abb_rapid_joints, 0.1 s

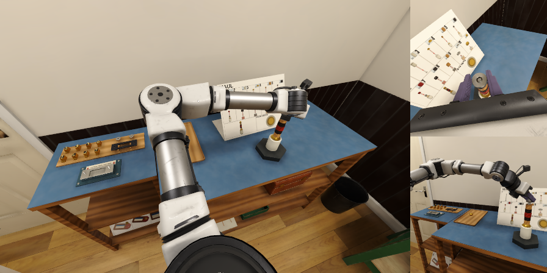R joints -39 107 91 110 123 57 -72, 856 -188 254, 76 -23 -61, -29 -96 1, 33. Torso joints 686. Base. Head 13 44. Camera 250 19 631, 70 16 -69, 23 -97 0
MoveAbsJ [-38.8,107.4,91.2,109.7,123.2,56.8,-71.7], vmax, fine, tool0;
g_MoveTo 33.1;
Set_torso [685.7];
Set_base [0.0,0.0,0.0];
Set_head [13.2,44.0];

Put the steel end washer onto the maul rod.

MoveAbsJ [-38.7,107.2,91.3,109.7,123.6,56.7,-71.9], vmax, fine, tool0;
g_MoveTo 0.2;
Set_base [-0.2,0.0,0.0];
Set_head [13.1,44.0];
